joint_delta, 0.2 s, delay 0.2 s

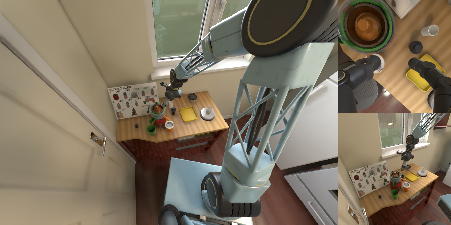R joints -10 22 20 120 0 27 53, 580 317 276, 14 22 -96, 91 -42 3, 48, tips 0 -37 176, 30 125 157, 0 35 178, -30 125 157. Torso joints 537. Camera 12 216 920, 59 10 -80, 17 -99 0

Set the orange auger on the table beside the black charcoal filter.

R397500474496502462622501t500500500i500500500m500501500r500499500
